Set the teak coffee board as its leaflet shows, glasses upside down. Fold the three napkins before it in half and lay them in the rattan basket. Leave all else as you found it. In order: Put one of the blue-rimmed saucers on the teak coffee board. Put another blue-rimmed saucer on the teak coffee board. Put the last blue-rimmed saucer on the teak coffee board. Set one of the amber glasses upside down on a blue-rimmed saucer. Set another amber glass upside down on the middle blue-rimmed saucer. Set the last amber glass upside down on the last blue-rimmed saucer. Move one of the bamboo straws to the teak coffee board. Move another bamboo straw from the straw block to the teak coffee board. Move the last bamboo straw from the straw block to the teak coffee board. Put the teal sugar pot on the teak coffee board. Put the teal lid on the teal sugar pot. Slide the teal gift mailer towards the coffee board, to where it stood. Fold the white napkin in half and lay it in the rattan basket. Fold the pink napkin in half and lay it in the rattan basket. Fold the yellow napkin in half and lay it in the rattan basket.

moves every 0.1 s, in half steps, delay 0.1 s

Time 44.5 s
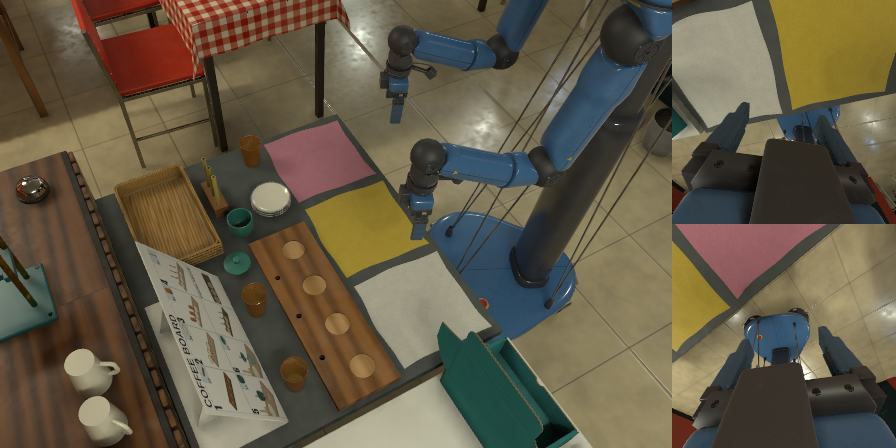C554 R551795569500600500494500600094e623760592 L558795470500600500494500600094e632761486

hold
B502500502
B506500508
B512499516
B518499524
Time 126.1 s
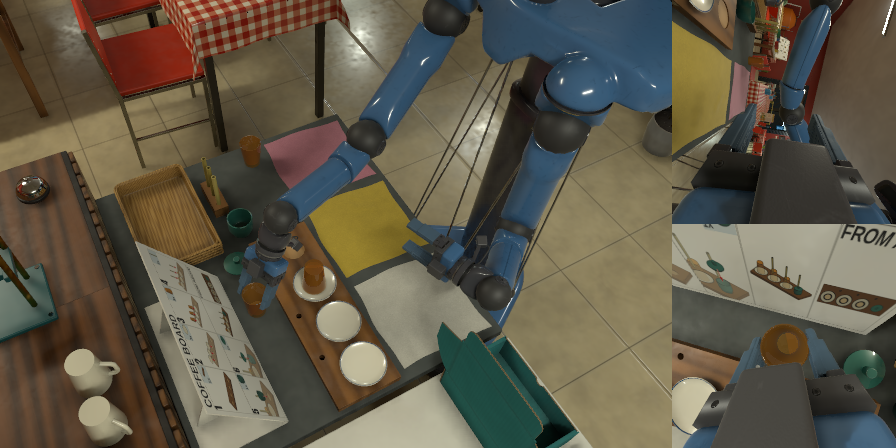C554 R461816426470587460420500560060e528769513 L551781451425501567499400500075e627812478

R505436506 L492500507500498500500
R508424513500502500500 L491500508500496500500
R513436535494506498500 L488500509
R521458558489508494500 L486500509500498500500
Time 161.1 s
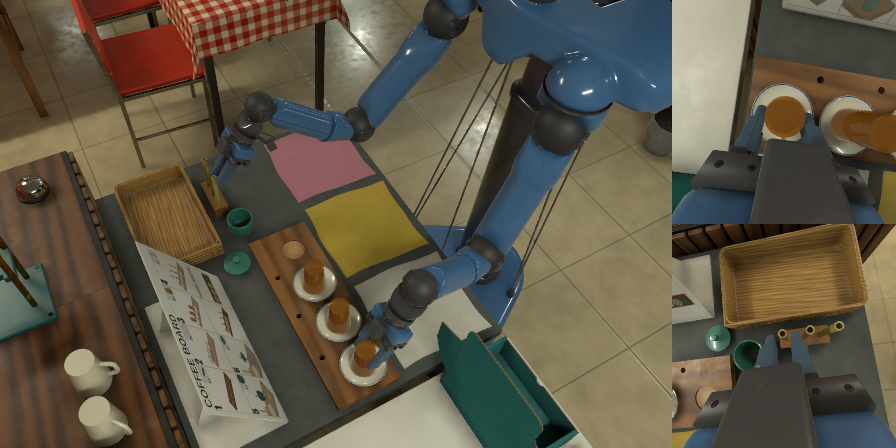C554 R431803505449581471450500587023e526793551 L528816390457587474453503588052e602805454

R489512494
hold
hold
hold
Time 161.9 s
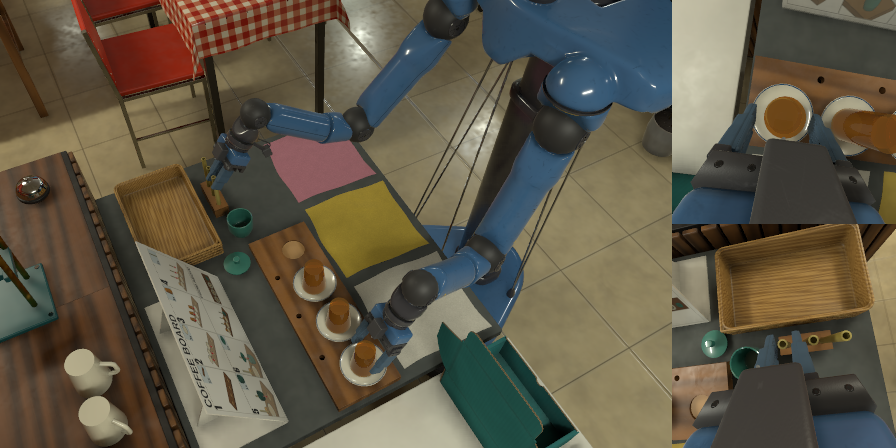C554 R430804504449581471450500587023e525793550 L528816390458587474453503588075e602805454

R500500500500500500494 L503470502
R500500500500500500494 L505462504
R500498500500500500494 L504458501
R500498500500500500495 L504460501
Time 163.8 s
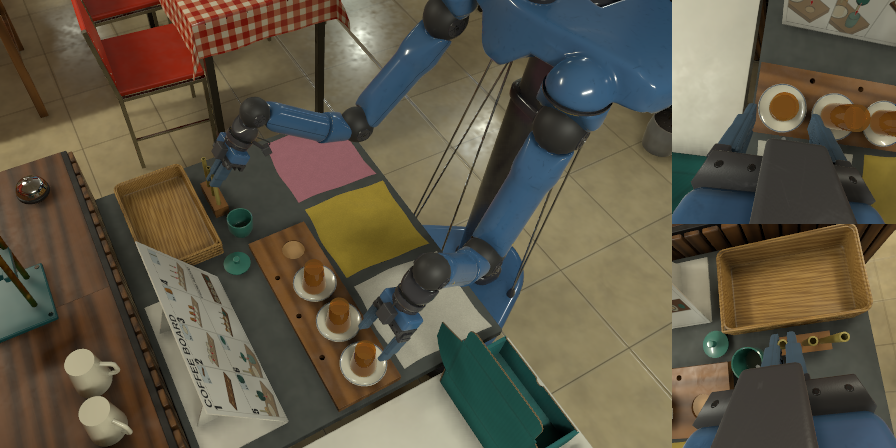C554 R430802504449581471450500587011e524792550 L533802393455585474453502588075e602804452

R500480500 L529494512500500507500
R500480500 L529494512500500507500
R498480499 L530494513499500504500
R500480500 L529492514499500504500
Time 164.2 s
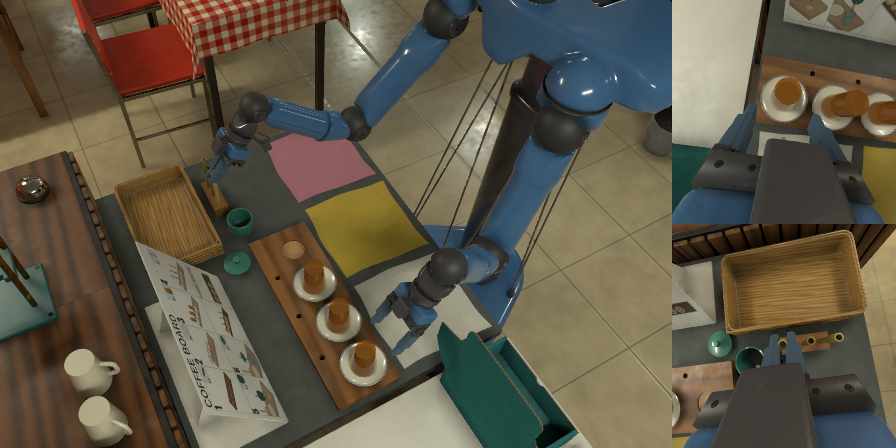C554 R430798504449581471450500587011e522790549 L539801395451583473453501588075e607807455

R500482500 L529494512500500507500
R500482500 L529496512498500506500
R500480500 L530496513498500503500
R500480500 L529496514499500504500
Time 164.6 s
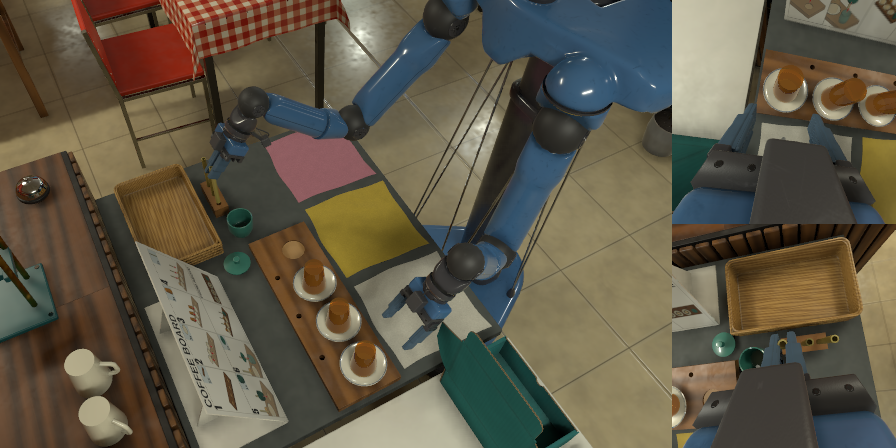C554 R429793504449581471450500587011e521789549 L546799398447580472453500588075e612809459

R500482500 L528496513498500506500
R500482500 L530498513
R500480500 L530498513498500503500
R502480501 L529496512496500505500
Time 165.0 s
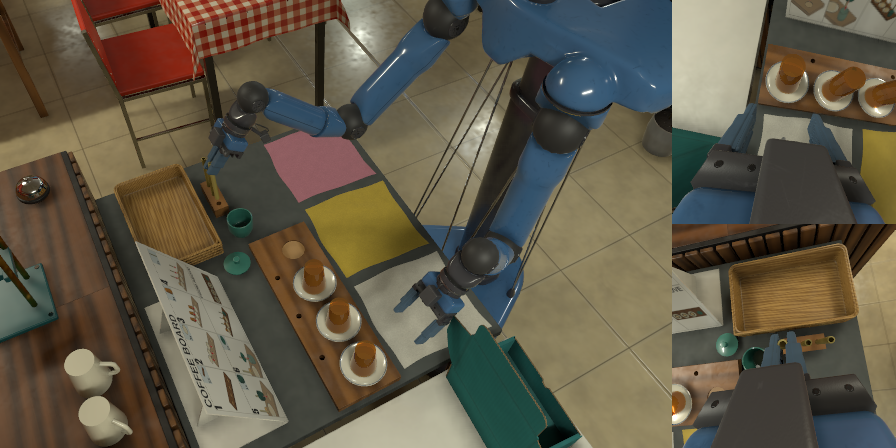C554 R429790504449581471450500587011e519787548 L552799401445578471453500588075e617810464

R502480501 L530496513498500506500
R500480500 L529498514499500504500
R500482500 L528498513498500503500
R500486500 L523498510498500503500
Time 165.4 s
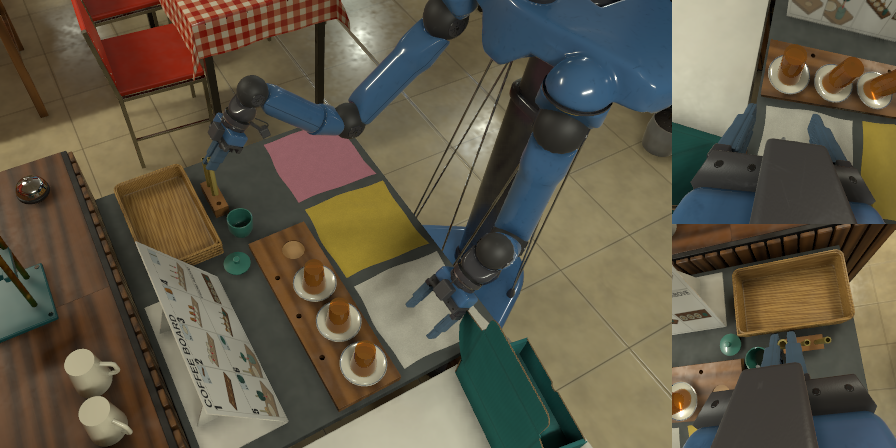C554 R429786504449581471450500587011e518786547 L558798404442576470453500588075e622811470

R500490500 L517498508
R500494500 L509498504
hold
hold
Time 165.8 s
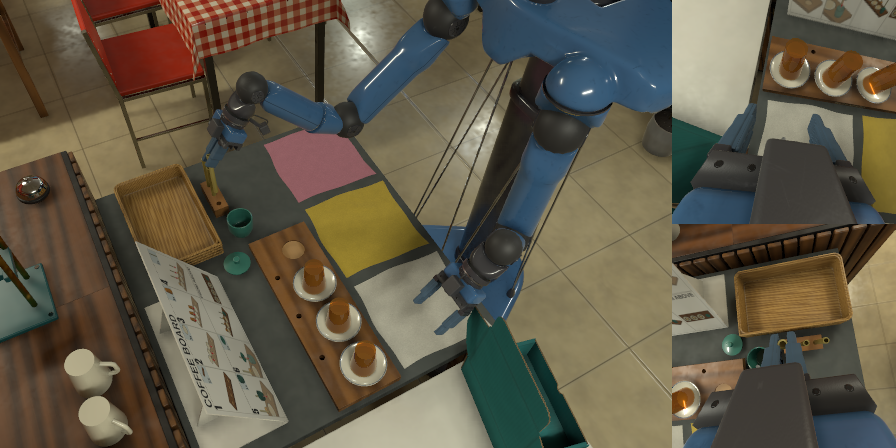C554 R429784504449581471450500587011e517785547 L561798405441575469453500588075e623812472

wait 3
L500500500
hold
L501502498
hold
hold
L494498505499500502496
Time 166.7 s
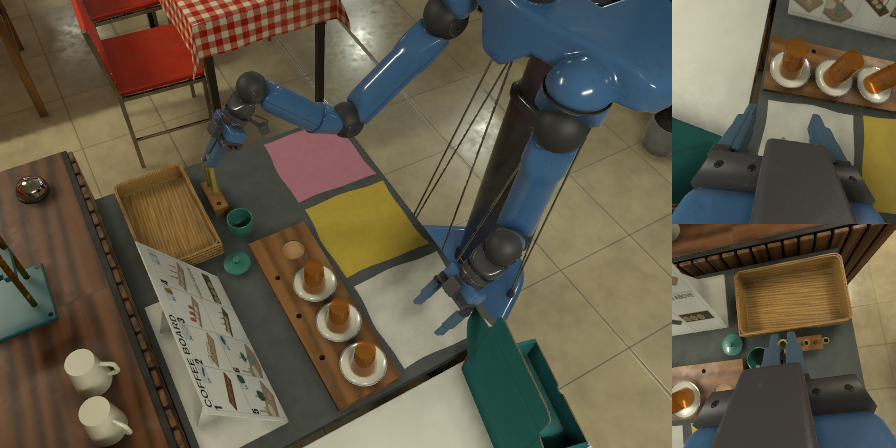C554 R429784504449581471450500587011e517785547 L561798405441575469453500588075e623812472

L486498512
L480500517500500500494
L476500522
L472498524
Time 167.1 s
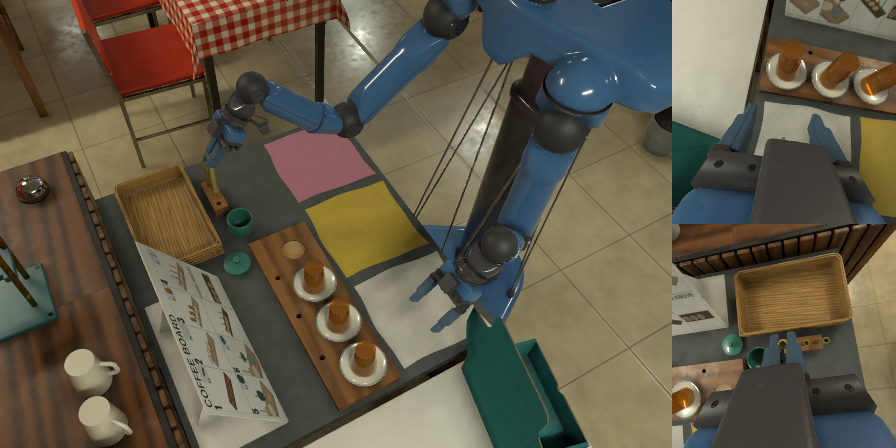C554 R429784504449581471450500587011e517785547 L558798408441574468453500588071e623812473

L472498524500500503494
L478498519
L485498514500500500494
L492498507
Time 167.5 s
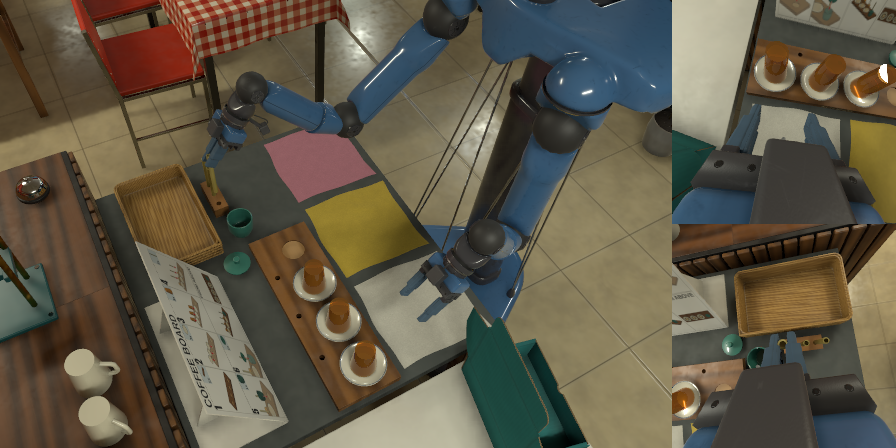C554 R429784504449581471450500587011e517785547 L552798413441574468452500588057e623812474

L496500502500500500494
L500500500
hold
R502498497
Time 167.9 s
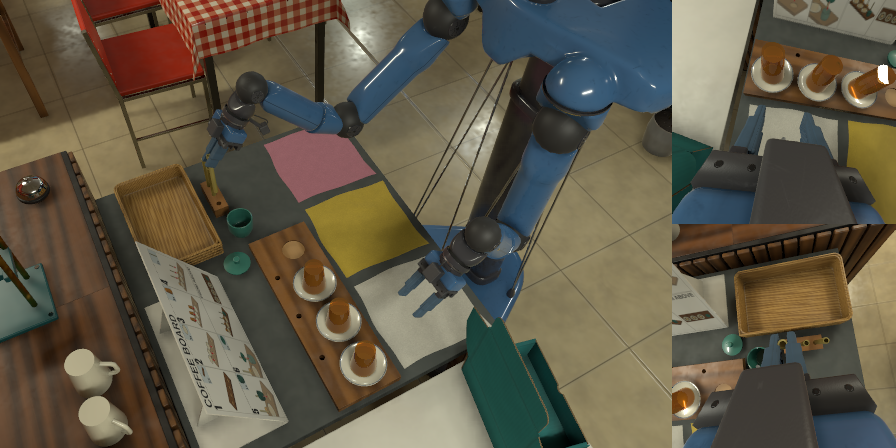C554 R429784504449581471450500587011e517785547 L552798413441574468452500588051e623812474

R512498484499498502500
R524498468499496502500
R540500447499492502500
R549498432499490502500
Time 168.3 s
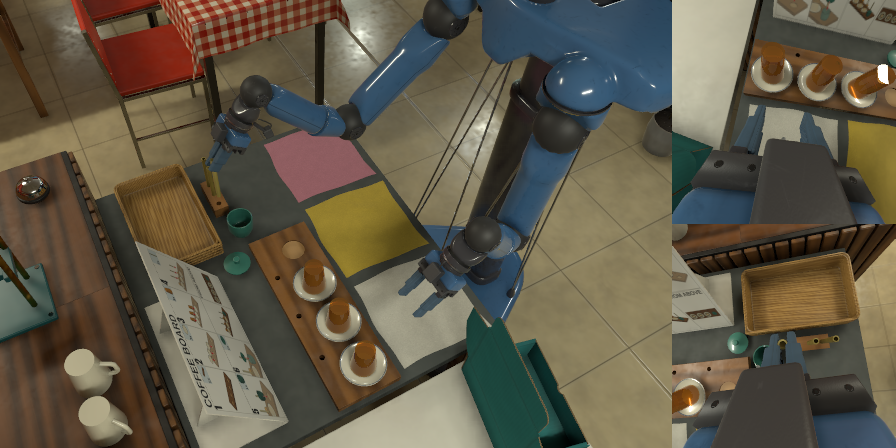C554 R436784495449580468446500584011e520786544 L552798413441574468452500588051e623812474

R553498427499490502500
R554498428499490502500
R554498428499490502500
R553498427499488502500
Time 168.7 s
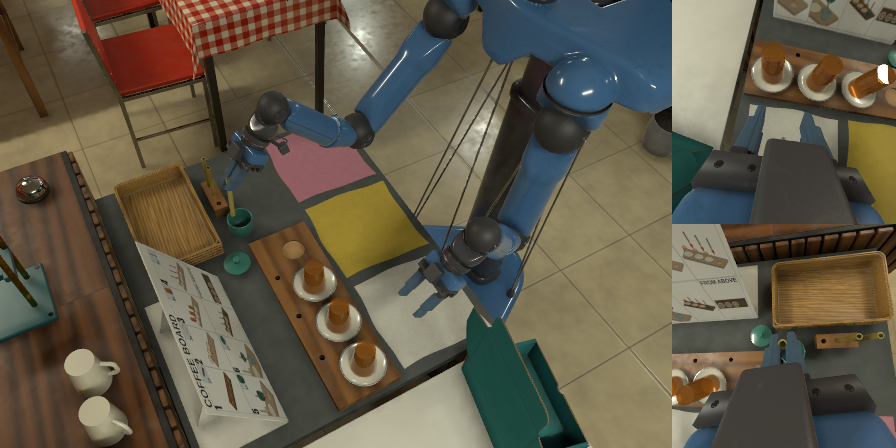C554 R446784480451579464441500581011e526788537 L552798413441574468452500588051e623812474

R553498427499488502500
R554498425499490502500
R551500423498488499500
R546502422498486499500
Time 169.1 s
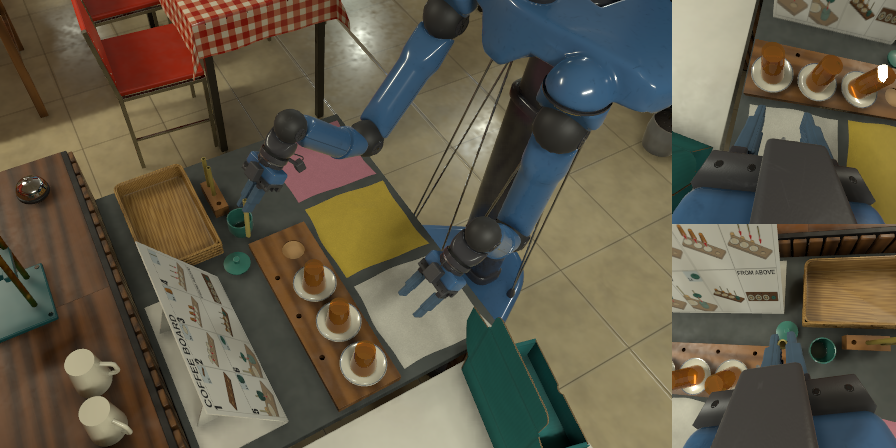C554 R459784462454579459433500574011e531787531 L552798413441574468452500588051e623812474

R546504422500486500500
R546506422500488500500
R546504422499488502500
R546502422499486502500
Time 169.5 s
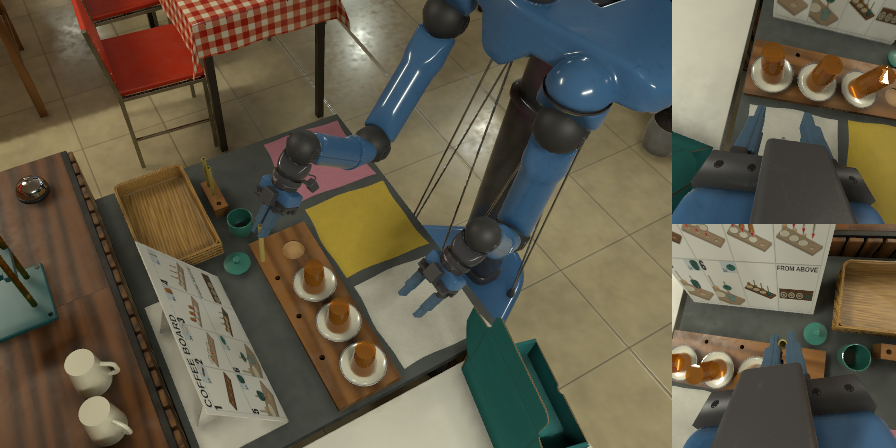C554 R469785444458578454426500567011e535784523 L552798413441574468452500588051e623812474

R546502422500486500500
R546504422498486499500
R546504422498486499500
R546502422500486500500
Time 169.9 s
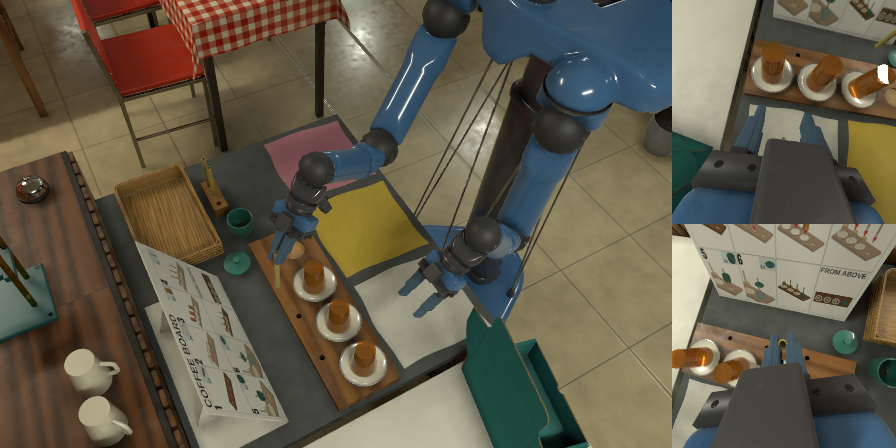C554 R478786429463579451420500560011e538780515 L552798413441574468452500588051e623812474

R548504423500488500500
R548504423500488500500
R545502424499486502500
R545504424497486500500
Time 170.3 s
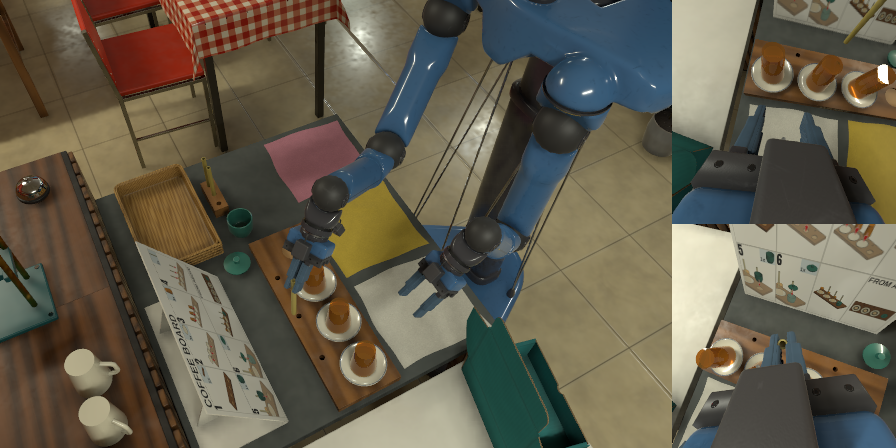C554 R490787409468579447414500551011e541773507 L552798413441574468452500588051e623812474

R548514426498488499500
R551524433500490500500
R547532441500492500500
R543538450500494500500
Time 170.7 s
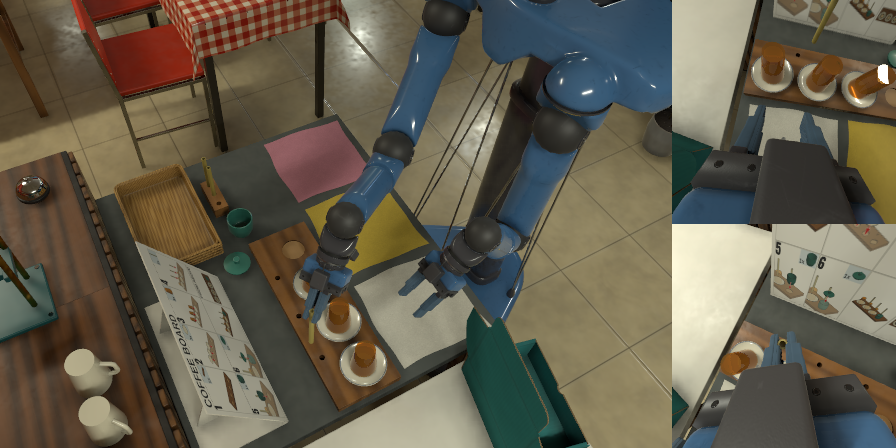C554 R499792396472579445411500545011e545765500 L552798413441574468452500588051e623812474

R526542472
R508542493
R500526503
hold
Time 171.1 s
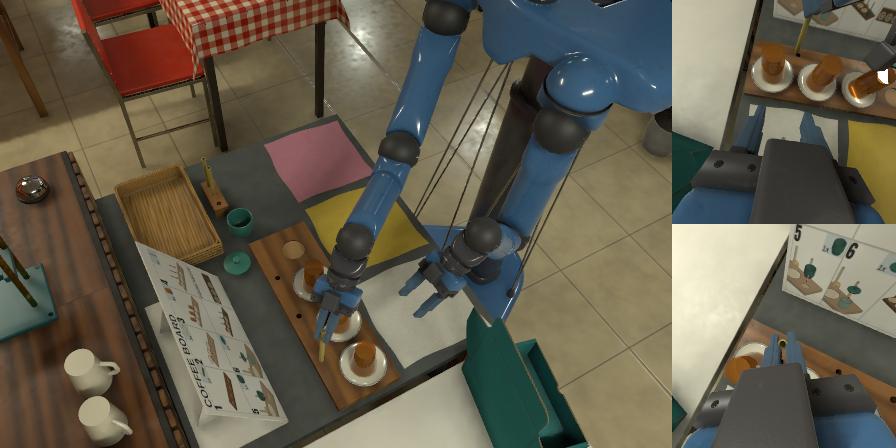C554 R503800392473579445410500544011e547764499 L552798413441574468452500588051e623812474

hold
hold
hold
R499498502501498498500
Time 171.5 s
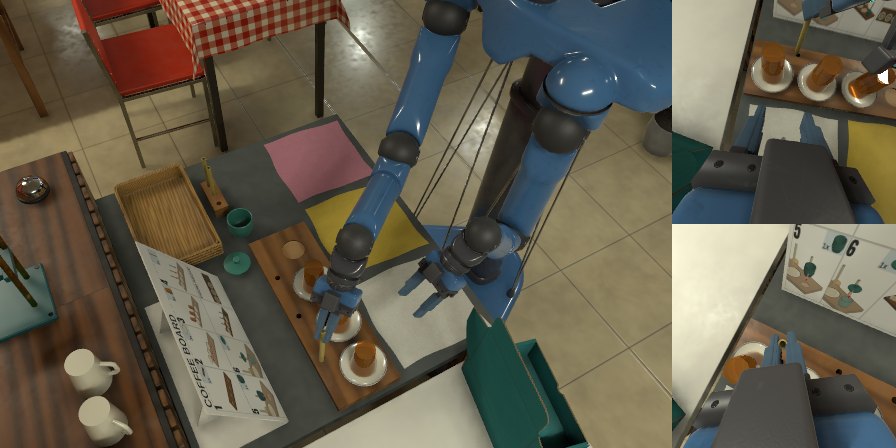C554 R503800392473579445410500544011e547765499 L552798413441574468452500588051e623812474

R499498504502498497500
R498498506504500498500
R498498506504500498500
hold
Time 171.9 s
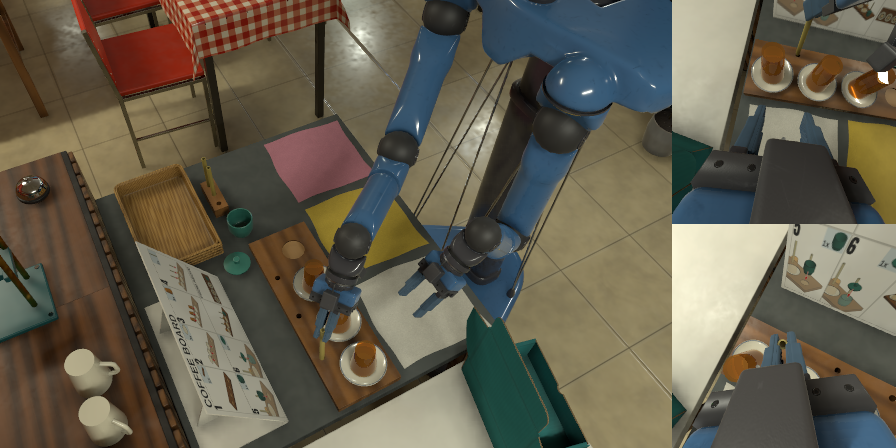C554 R503800393475581446410501543011e547763499 L552798413441574468452500588051e623812474

hold
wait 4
R500502500
R500504500
R500506500
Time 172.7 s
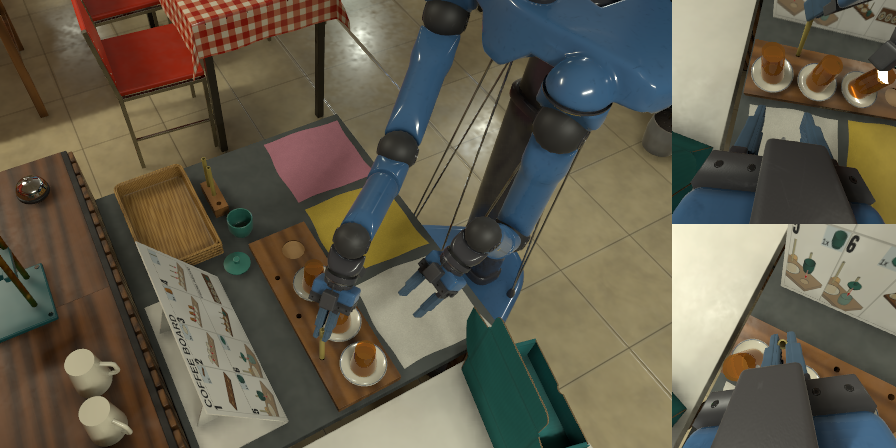C554 R502800393475581446410501543011e546763498 L552798413441574468452500588051e623812474

R502508501
R502508501
R500508500
R500508500
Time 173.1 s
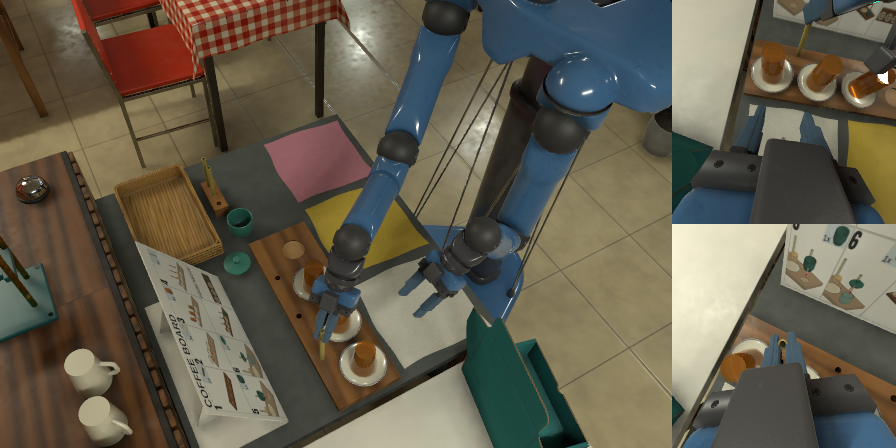C554 R503802393475581447410501543011e547764499 L552798413441574468452500588051e623812474

R500506500
R500508500
R500508500
R500508503
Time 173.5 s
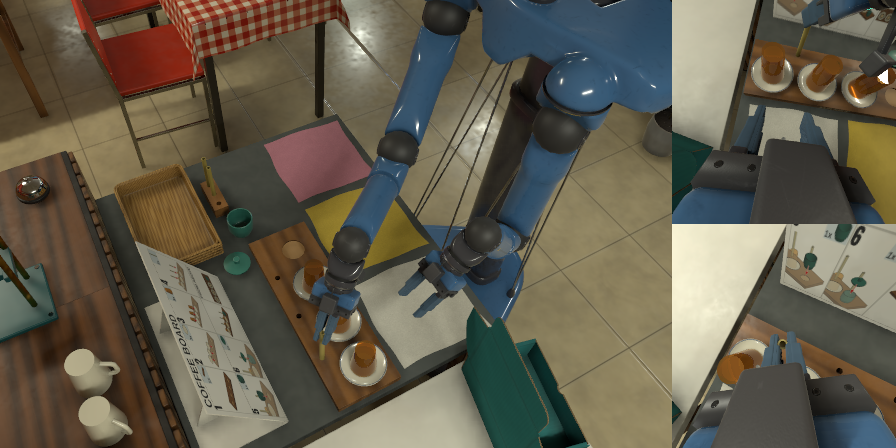C554 R503804393475581446410501543011e547764499 L552798413441574468452500588051e623812474

R500506503
R500504500
hold
R500504500
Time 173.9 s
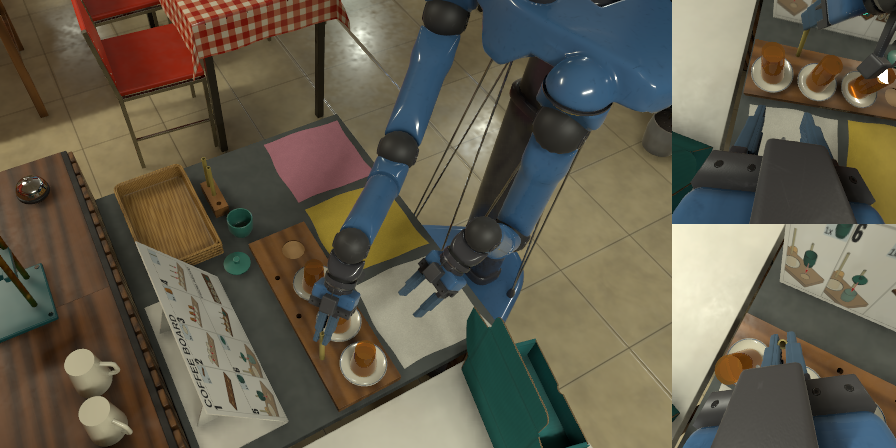C554 R503805393475581446410501543011e547764499 L552798413441574468452500588051e623812474

hold
hold
R500500500
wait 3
R500500500500500500513
R500502500
R500504500
hold
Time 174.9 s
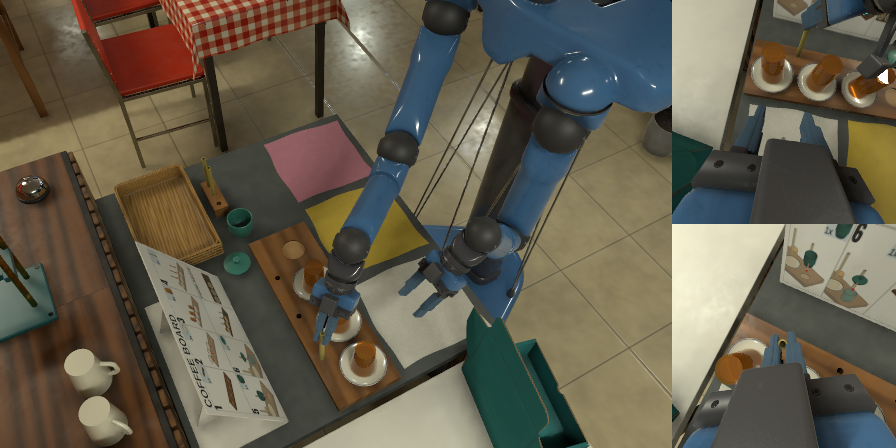C554 R503805393475581447410501543012e547764499 L552798413441574468452500588051e623812474

hold
hold
hold
hold
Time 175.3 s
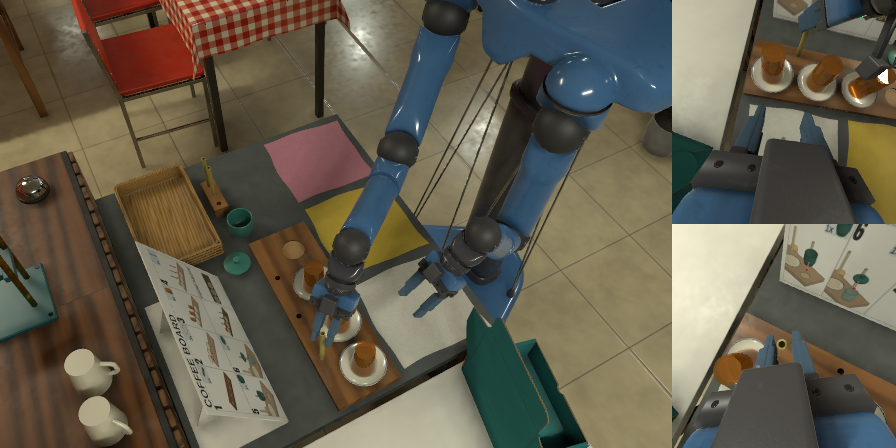C554 R503805393475581447410501543024e547764499 L552798413441574468452500588051e623812474

hold
hold
hold
R502480507
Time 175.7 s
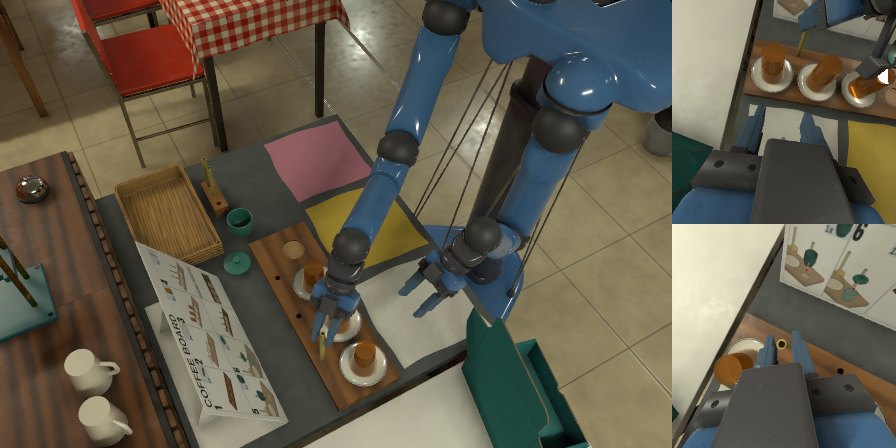C554 R503805394475581447410501543024e547764499 L552798413441574468452500588051e623812474

R506458515
R505442526500502500500
R498436539
R477460558500506500500
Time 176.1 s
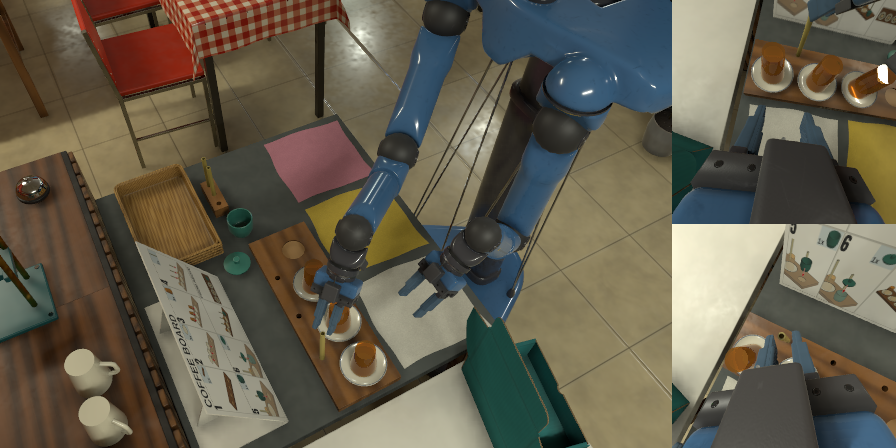C554 R503794399474581447410501544024e547769502 L552798413441574468452500588051e623812474

R456486575500512500500
R447500583503512500500
R446500585503512500500
R448500586500512500500
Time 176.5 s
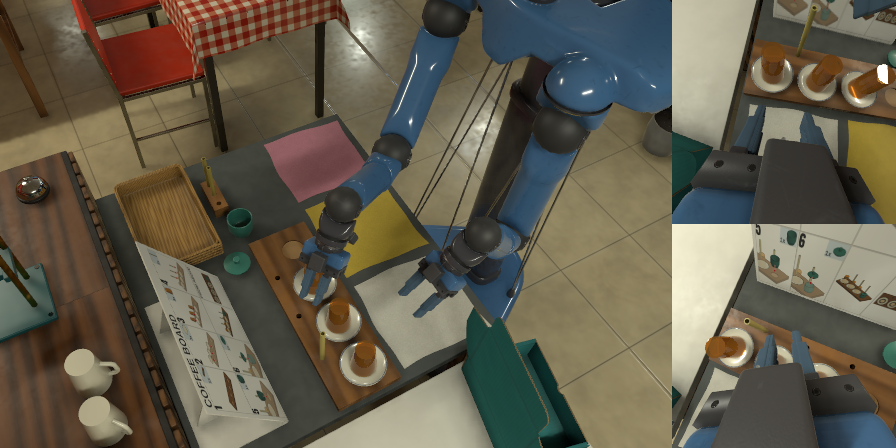C554 R493792416470581449414500551024e544778510 L552798413441574468453500588051e623812474

R449500584500512500500
R447500583500514500500
R446500585500514500500
R448500586503512500500
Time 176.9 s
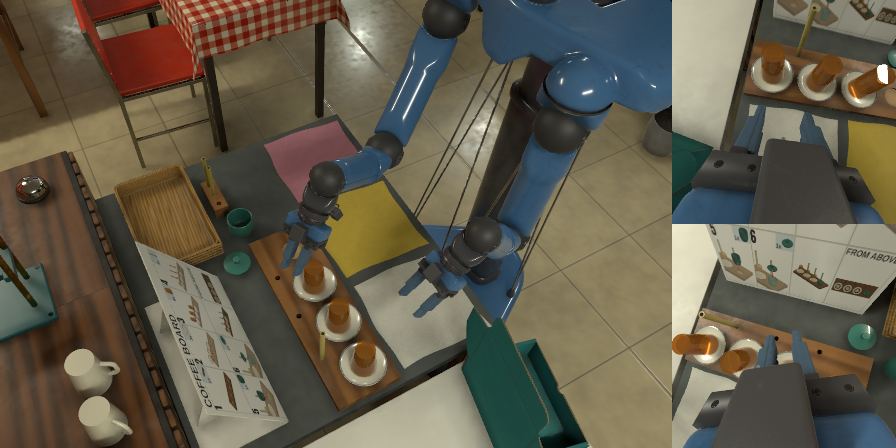C554 R481792435465580452420501560024e540785520 L552798413441574468453500588051e623812474

R449500584503512500500
R447498583500512500500
R447498583500512500500
R449498584502514501500
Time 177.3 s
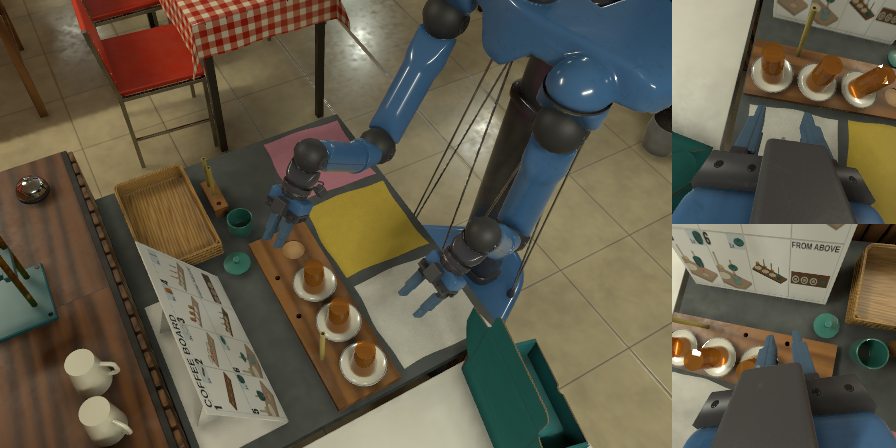C554 R470791454461581456425501567024e536789529 L552798413441574468453500588051e623812474

R449500584502514501500
R449500584500512500500
R449498584500512500500
R447498583500512500500
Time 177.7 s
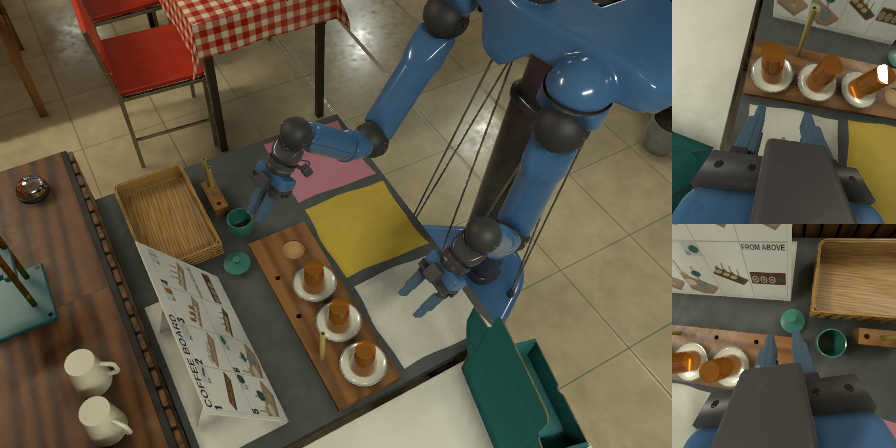C554 R458791473457581460432500574024e533792537 L552798413441574468453500588051e623812474

R450498583500512500500
R449500584501512498500
R449498584503512500500
R450498583502514501500
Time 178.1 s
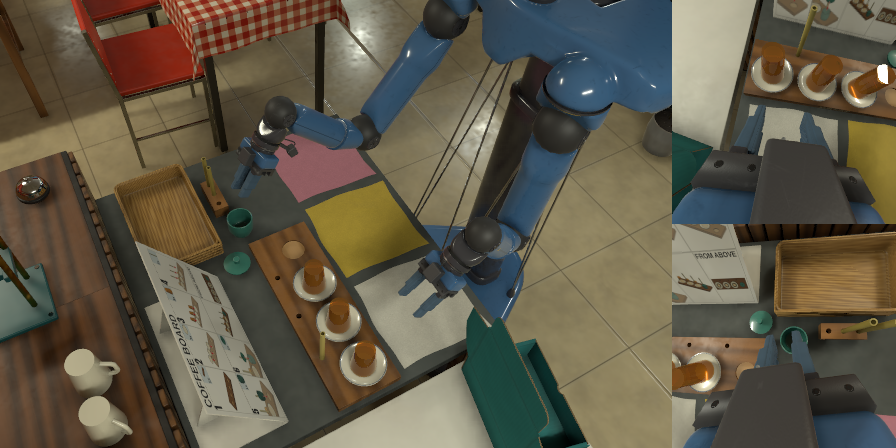C554 R447791491454581464439500579024e528793545 L552798413441574468453500588051e623812474

R450500583500514500500
R449510581500512500500
R448520576500512500500
R459522561500510500500
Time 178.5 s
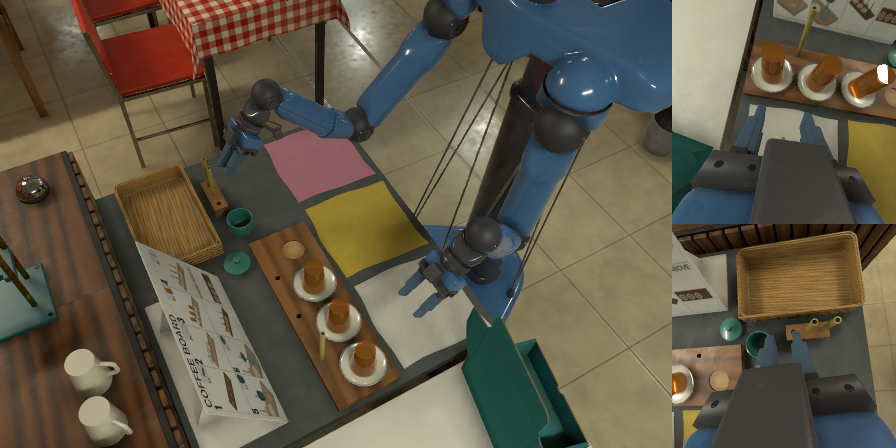C554 R435793509451581469447500585024e524793552 L552798413441574468453500588051e623812474

R470516543502506501500
R486508522502504501500
hold
R500500500
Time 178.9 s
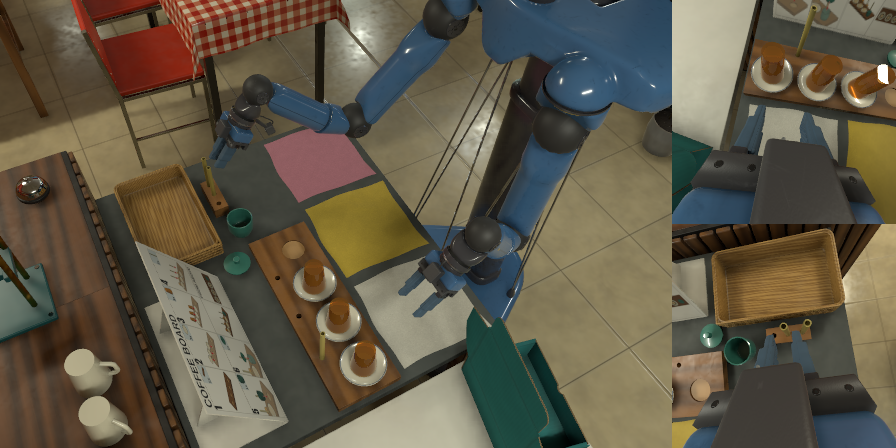C554 R431795515449581471450500587024e523793554 L552798413441574468452500588051e623812474

R500500500
hold
R498504499
R494508498
R489514494
